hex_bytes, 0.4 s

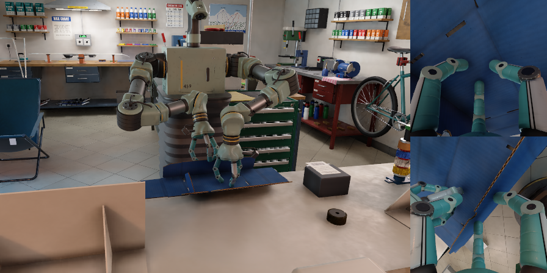R 18 472 1184, 19 88 -43, -21 47 86, 58, tips 0 -38 147, 33 15 146, -32 18 147. L 101 526 1113, 0 100 0, 25 0 -97, 39, tips 0 28 146, 24 -13 147, -24 -12 147. Base. Camera 1393, 1 30 95, 100 -2 0

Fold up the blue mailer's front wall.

9D5839629495721A279278008008007F8828803800800800807801800800800800AF08008008008057F18018047F27FF800800800
